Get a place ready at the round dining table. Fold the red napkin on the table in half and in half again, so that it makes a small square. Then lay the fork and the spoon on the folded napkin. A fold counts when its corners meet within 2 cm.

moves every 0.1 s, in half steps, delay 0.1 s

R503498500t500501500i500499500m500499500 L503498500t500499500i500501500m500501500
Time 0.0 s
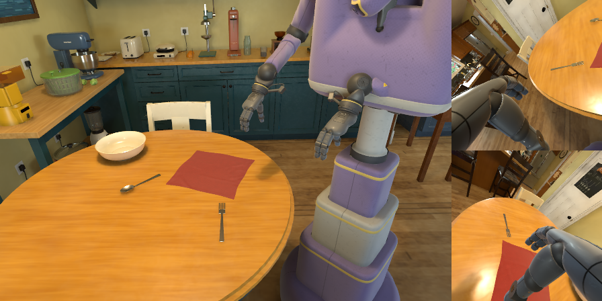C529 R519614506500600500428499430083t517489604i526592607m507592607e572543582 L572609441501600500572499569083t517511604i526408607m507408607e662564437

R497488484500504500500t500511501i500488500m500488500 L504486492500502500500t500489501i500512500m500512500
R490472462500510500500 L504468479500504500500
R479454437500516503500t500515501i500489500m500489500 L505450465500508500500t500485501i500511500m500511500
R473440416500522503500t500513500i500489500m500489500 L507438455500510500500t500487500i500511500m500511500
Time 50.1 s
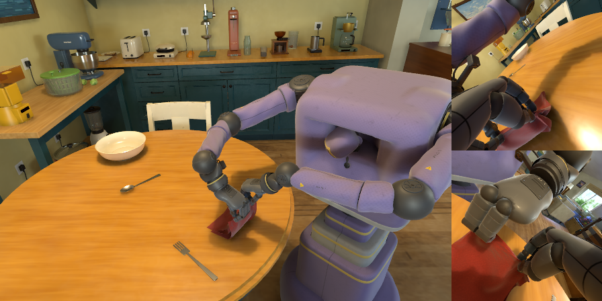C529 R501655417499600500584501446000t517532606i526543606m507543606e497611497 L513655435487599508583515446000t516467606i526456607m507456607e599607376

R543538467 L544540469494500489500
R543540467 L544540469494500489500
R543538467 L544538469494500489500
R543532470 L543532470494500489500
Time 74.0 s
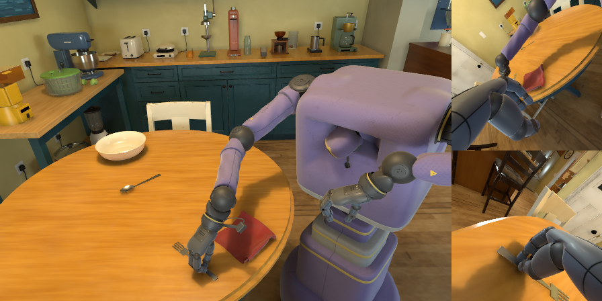C529 R473670387496600497429495430000t516534605i526545606m507545606e507616479 L565631392500600500595500470028t517482605i526438606m507438606e651569350

hold
Rt502515494i500490495
hold
Rt502517493i500489494m500494497
hold
Rt502519492i500488493
hold
R503484503t503520491i500487493m500493497
R504460505t503521490i500486492m500492496
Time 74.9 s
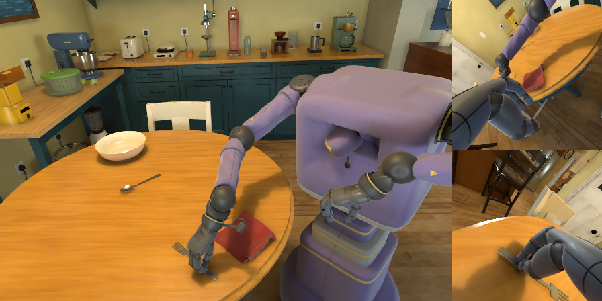C529 R474669387496600497429495430000t516535606i526544606m507544606e506616480 L565631391500600500595500470028t517482605i526438606m507438606e651569350

R517444512
R542446525498502501500t503523489i500485491
R565458535500504500500
R581474545500504500500t504524488i500484490m500491495
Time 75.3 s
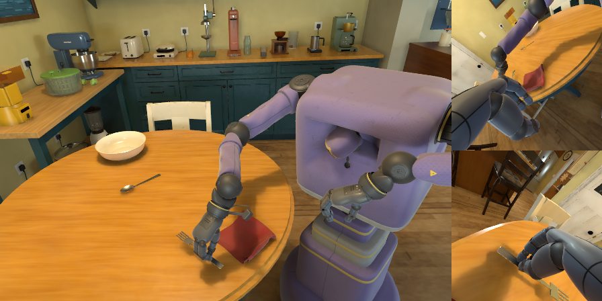C529 R481659392496600496428494431000t516535605i526544607m507544607e502614486 L565631392500600500595500470028t517482605i526438606m507438606e651569350

R589492549500504500500t504525487i500483489e489512537
R589510549500506500500e496518529
R578520542t504527486i500482489m500490495e504522520
R561522533502504499500e506524513
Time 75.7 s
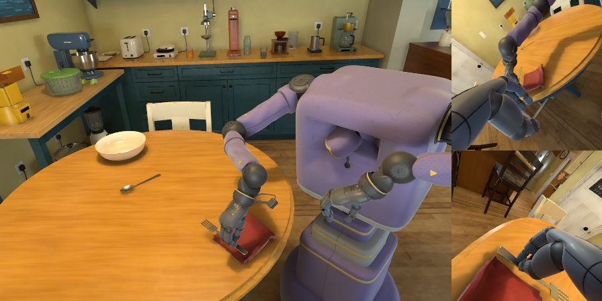C529 R499660402495600496426494433000t516535605i526544607m507544607e501618494 L565631392500600500595500470028t517482605i526438606m507438606e651569350

R538514521t504528485i500481488m500489494e505516506
R518508509t504529484i500480487e503508500
Rt505530483
Ri500479486m500488493
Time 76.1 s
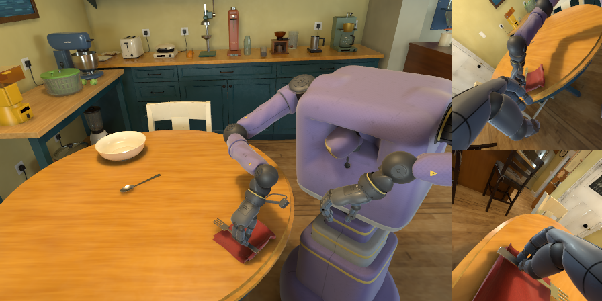C529 R504663404496600497425495434000t516535605i526544607m507545607e501621495 L565631392500600500595500470028t517482605i526438606m507438606e651569350

Rt505531482
R501496502t505532481i500478485m500487493
R501498502
R501508502t505533480i500477484
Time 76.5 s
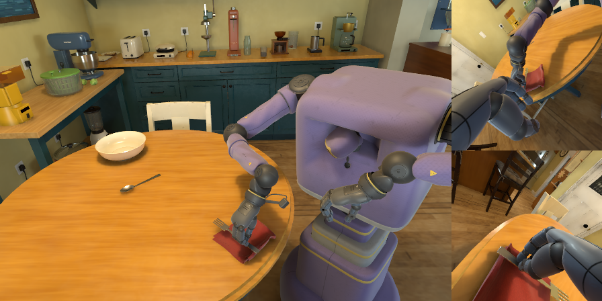C529 R504663404496600497425495434000t516535605i526544607m507544607e501620495 L565631392500600500595500470028t517482605i526438606m507438606e651569350

R501520502
R500524500
R500522500
R501514502
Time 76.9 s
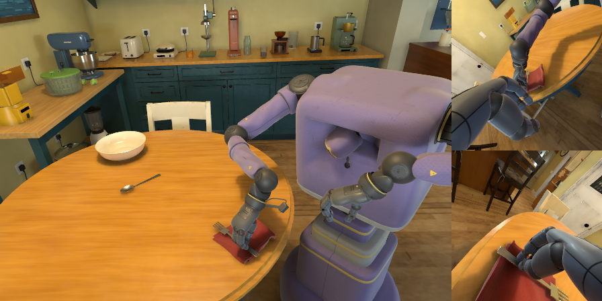C529 R504668404496600497425495434000t516535605i526544607m507544607e502623495 L565631392500600500595500470028t517482605i526438606m507438606e651569350

hold
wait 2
R501496502t505529483i500481487m500490494
R501494502t502513493i500494494m500501498
Rt501492500i500511499m500512500
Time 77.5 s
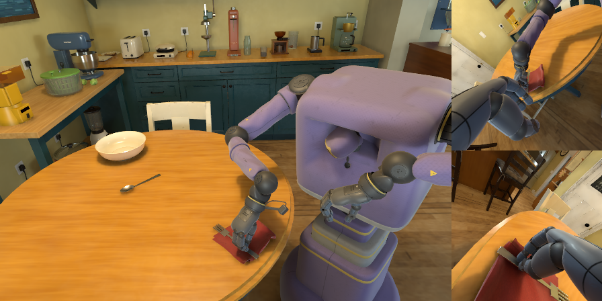C529 R504669404496600497425495434000t516535605i526545607m507545607e503623495 L565631392500600500595500470028t517482605i526438606m507438606e651569350

R501494502t500482501i500517500m500516500
R501488502t500478502i500517501m500515501
R501480502t500487501i500509500
R498470504i500503500m500503500
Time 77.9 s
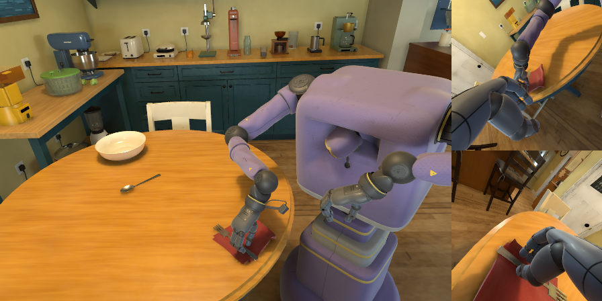C529 R504667404496600497425495434025t517520606i526561607m507561607e502622495 L565631392500600500595500470028t517482605i526438606m507438606e651569350

R494460508
R481454521500506500500
R463454540500512500500e480474532
R442464565500518500500e475474554
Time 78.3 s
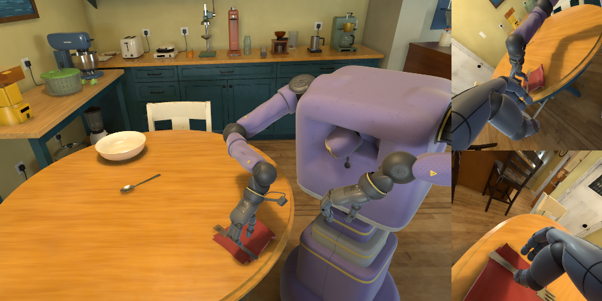C529 R501659407496600497423495436029t517518606i526562607m507562607e499618499 L565631392500600500595500470028t517482605i526438606m507438606e651569350

R423474583500524500500t500501500e477480573
R415482592500528500500e482482579
R412484595500530500500e486480578
R412486595500534500500e491482572
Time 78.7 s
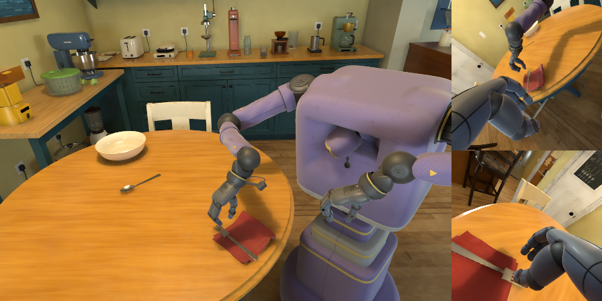C529 R484654424495600497413495452028t517518606i526562607m507562607e495614515 L565631392500600500595500470028t517482605i526438606m507438606e651569350

R412488595500540500500e497484562
R412494595500546500500e499486552
R412496595500550500500e500486544
R412498595501552502500e501488536
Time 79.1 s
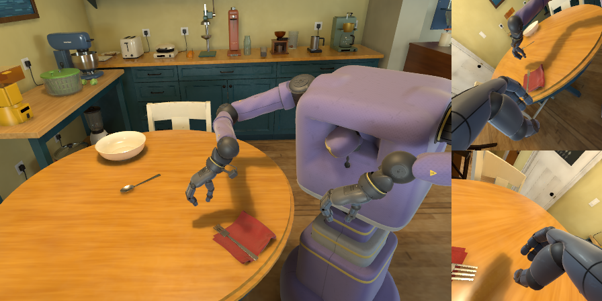C529 R465653445495600499402495481028t517519606i526562607m507562607e494610528 L565631392500600500595500470028t517482605i526438606m507438606e651569350

R411496593501552502500e502490527
R412498595501552502500e502492522
R412498595500550500500e501492514
R414504594500548500500e499494506
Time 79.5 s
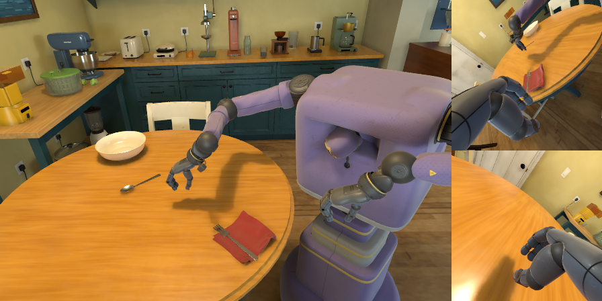C529 R445653465495600501402495519028t517519606i526562607m507562607e495608534 L565631392500600500595500470028t517482605i526438606m507438606e651569350

R414508594501548502500e499498496
R414512594501546502500e497500487
R415514592501544502500
R422514585501540502500
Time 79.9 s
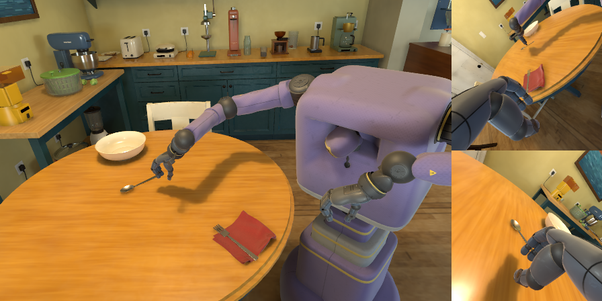C529 R426656485496600503415495552028t517519606i526562607m507562607e494607533 L565631392500600500595500470028t517482605i526438606m507438606e651569350

R430510573500536503500
R446508557500528503500
R465504542500520500500
R484500521500510500500
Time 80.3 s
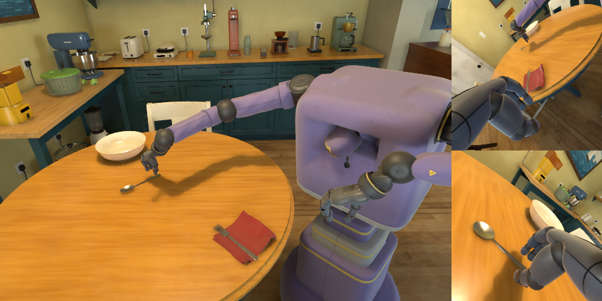C529 R411659500496600503430495571028t517519606i526562607m507562607e493608524 L565631392500600500595500470028t517482605i526438606m507438606e651569350

R497498505501504502500
hold
hold
hold
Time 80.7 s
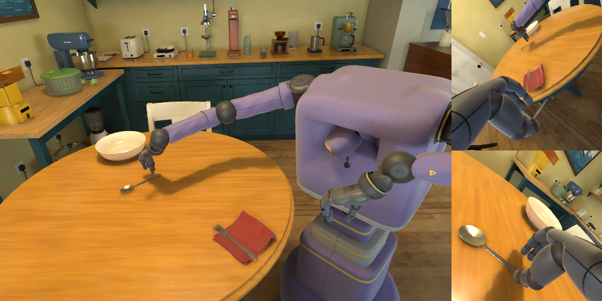C529 R410659501496600504433494574028t517519606i526562607m507562607e493608523 L565631392500600500595500470028t517482605i526438606m507438606e651569350

hold
hold
R504494499
hold
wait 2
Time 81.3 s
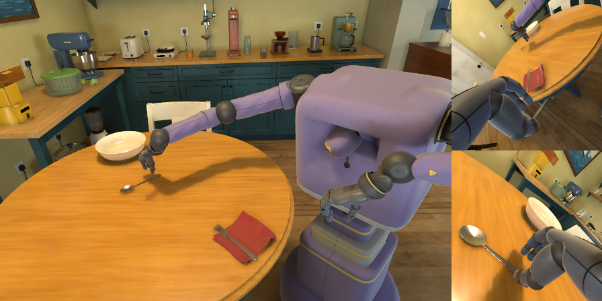C529 R410659501496600504432494574028t517519606i526562607m507562607e493607523 L565631392500600500595500470028t517482605i526438606m507438606e651569350

R501512504
R497538513500502500500
R496552514500504500500
R498550510
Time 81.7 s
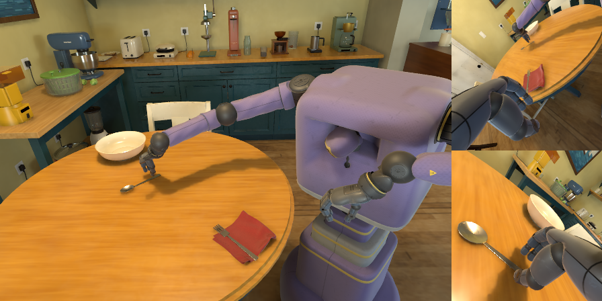C529 R409666503496600504434495575028t517519606i526562607m507562607e493610519 L565631392500600500595500470028t517482605i526438606m507438606e651569350

R501536504
R504516502
hold
R504502502
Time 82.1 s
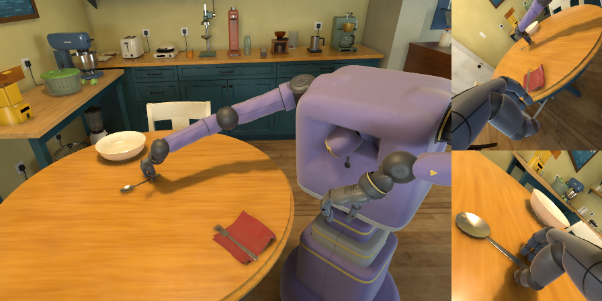C529 R408670503496600504434495575028t517519606i526562607m507562607e494612516 L565631392500600500595500470028t517482605i526438606m507438606e651569350

hold
R504502502500500500500
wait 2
Rt500505500i500495500m500495500
R504500502
Ri500495500m500495500
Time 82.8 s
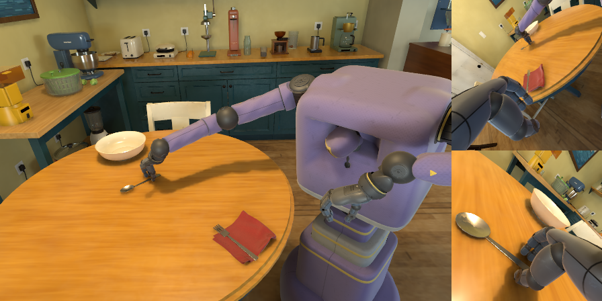C529 R408670503496600503434495575025t516519606i526560607m507560607e494612516 L565631392500600500595500470028t517482605i526438606m507438606e651569350

R504498505t500505500i500495500m500495500
Rt500505500i500495500m500495500
Rt500505500i500495500m500495500
Rt500506500i500495500m500495500
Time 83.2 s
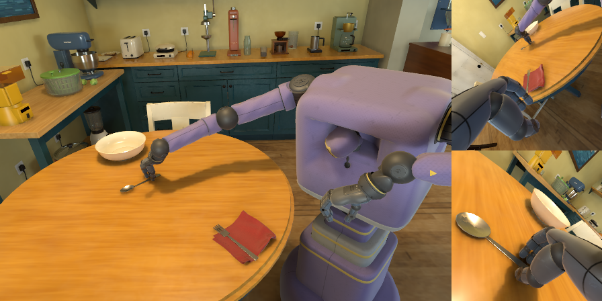C529 R408670503496600503434495575015t516523606i526554607m507554607e494612517 L565631392500600500595500470028t517482605i526438606m507438606e651569350

Rt500506500i500495500m500495500
Rt500507500i500495500m500495500
Rt500507499i500495500m500495500
Rt500508499i500495500m500495500
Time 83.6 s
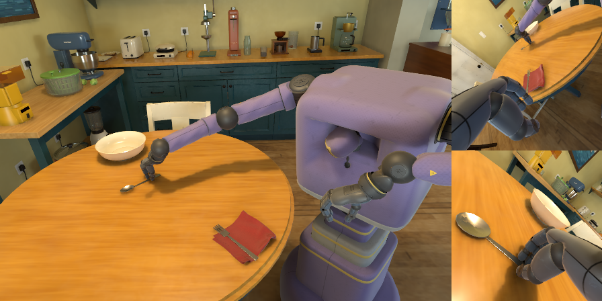C529 R408670503496600503434495575004t516528606i526548607m507548607e494612517 L565631392500600500595500470028t517482605i526438606m507438606e651569350

Rt500507500i500497500m500497500
Rt502513495i500492496m500496498
Rt503524488i500484490m500492495
R506500501t505533479i500478484m500488492
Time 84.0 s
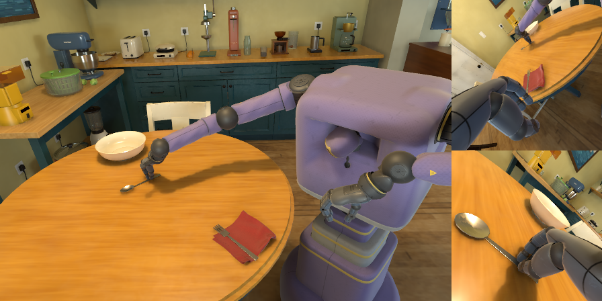C529 R408670503496600504434495575000t517534606i526545607m507545607e494612517 L565631392500600500595500470028t517482605i526438606m507438606e651569350

hold
Rt505532480
R506482501
R509456495m500488493
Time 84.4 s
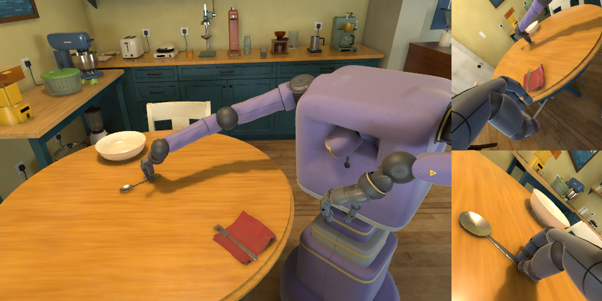C529 R408670503496600504434495575000t517535605i526545606m507545606e494611518 L565631392500600500595500470028t517482605i526438606m507438606e651569350

R520442486500494500500
R537454472500482500500
R548470464500472500500
R560474453500464500500
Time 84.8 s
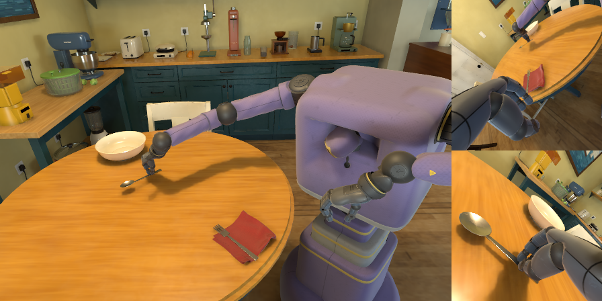C529 R413661499496600504427495569000t517535605i526545606m507545606e494610529 L565631392500600500595500470028t517482605i526438606m507438606e651569350

R574474442500458500500
R582476433499452498500
R590476427499448498500e506488536
R594478423500444500500e504486527
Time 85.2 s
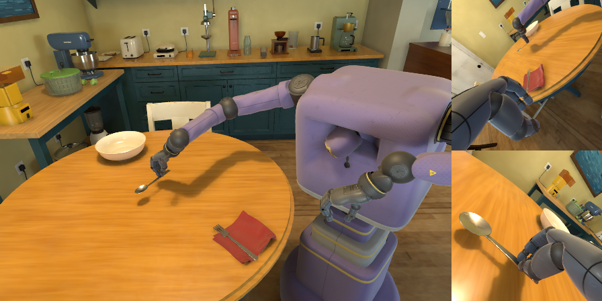C529 R429656486495600502409495542000t517535605i526545606m507545606e496608540 L565631392500600500595500470028t517482605i526438606m507438606e651569350

R596484421500442500500
R595490420499440498500
R595494420499440498500
R596496421499440498500
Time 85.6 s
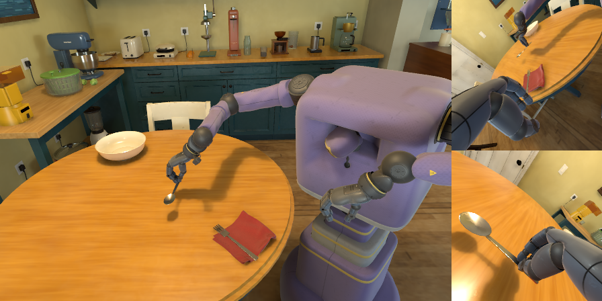C529 R449654469495600500400495499000t517535605i526545606m507545606e497607543 L565631392500600500595500470028t517482605i526438606m507438606e651569350

R598498420500440500500
R593500421500442500500e495510475
R587504426499450498500e493512469
R584508432499460498500e494518461
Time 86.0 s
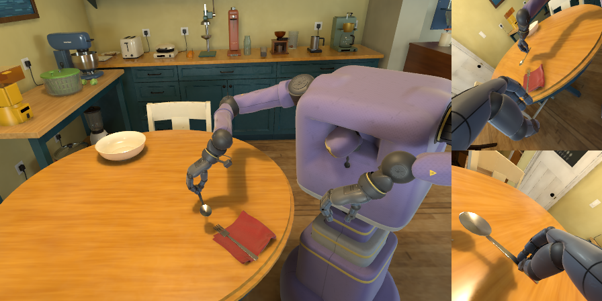C529 R470654452495600498410495457000t517535605i526545606m507545606e497610539 L565631392500600500595500470028t517482605i526438606m507438606e651569350

R579516435499468498500
R576516438499472498500
R576520441500474500500
R570518443500476500500
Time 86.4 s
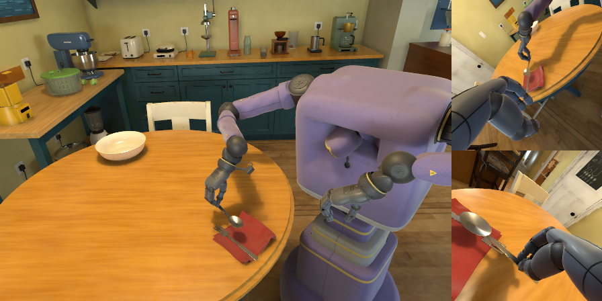C529 R487658438496600497423495437000t517535605i526545606m507545606e496616529 L565631392500600500595500470028t517482605i526438606m507438606e651569350

R557514453500480500500
R542510469499486498500
R521502485
hold
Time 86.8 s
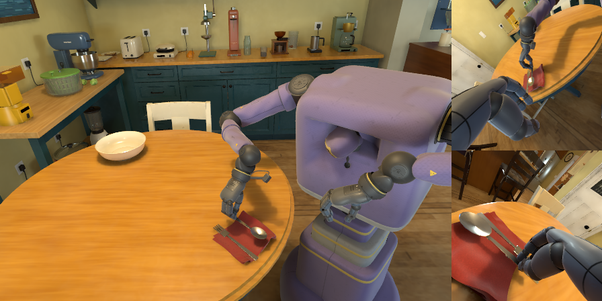C529 R498662429497600496432495427000t517535605i526545606m507545606e497620523 L565631392500600500595500470028t517482605i526438606m507438606e651569350

hold
hold
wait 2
R498498501
R497498503
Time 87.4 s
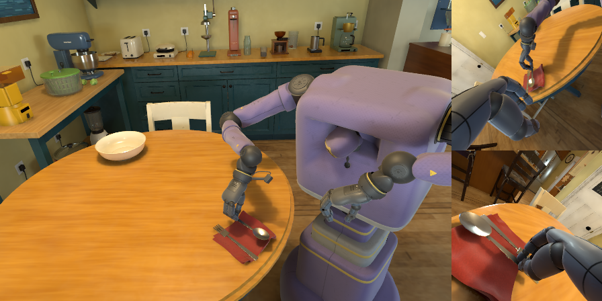C529 R498661429497600496432495427000t517535605i526545606m507545606e497620523 L565631392500600500595500470028t517482605i526438606m507438606e651569350

R500498503
Re497494497
hold
R501498502
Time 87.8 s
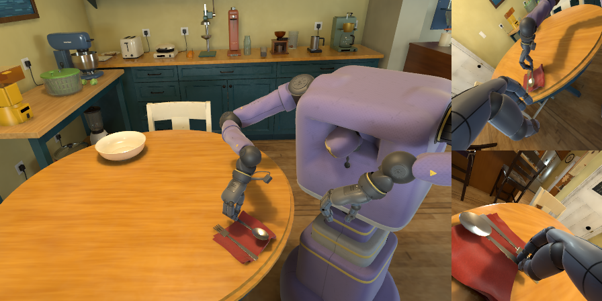C529 R497661429497600496432495427000t517535605i526545606m507545606e497619523 L565631392500600500595500470028t517482605i526438606m507438606e651569350

R501506502
R501514502
R501518502
R501520502
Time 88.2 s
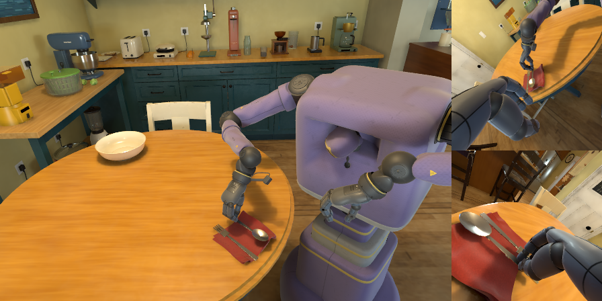C529 R497664429497600496432495427000t517535605i526545606m507545606e497620523 L565631392500600500595500470028t517482605i526438606m507438606e651569350

R503520500
R502518499
R500512500
hold
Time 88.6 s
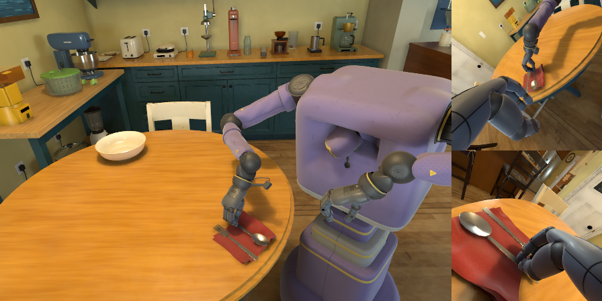C529 R497668429497600496432495427000t517535605i526545606m507545606e498622523 L565631392500600500595500470028t517482605i526438606m507438606e651569350

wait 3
R501496502t504531482
R501494502500500503500t503525486i500484489m500492495
Rt501507496i500499496m500504498
R503494500500500500500t500489501i500512500m500512500
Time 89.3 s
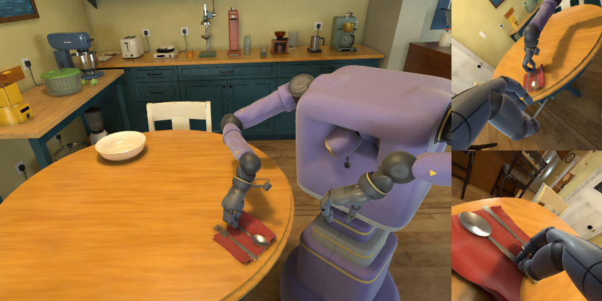C529 R497669429496600496432494427000t517535605i526546606m507546606e498622523 L565631392500600500595500470028t517482605i526438606m507438606e651569350

R501488502t499483501i500515500
R501480502t499482502i500513501m500513501
R500468503t500491501i500506501m500507501
R498454504t500497500m500502500
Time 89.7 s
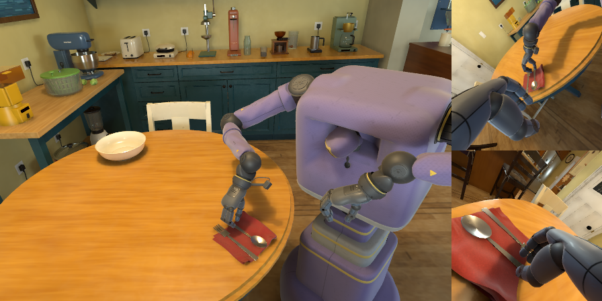C529 R497666429496600496432495427023t516521606i526560606m507560606e498620523 L565631392500600500595500470028t517482605i526438606m507438606e651569350

R493438514
R487426526e485460520
R476424546e487450541
R464426563
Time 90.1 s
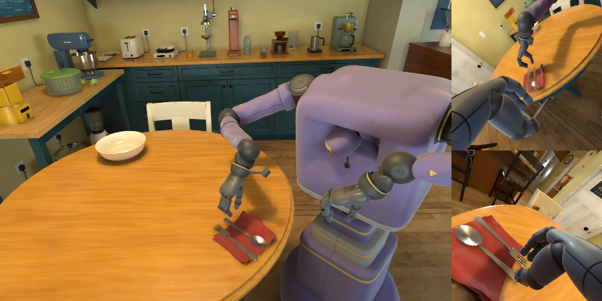C529 R494652433496600496432495427025t517520606i526561607m507561607e495612529 L565631392500600500595500470028t517482605i526438606m507438606e651569350

R460428571
R463434569
R469444557
R477458542
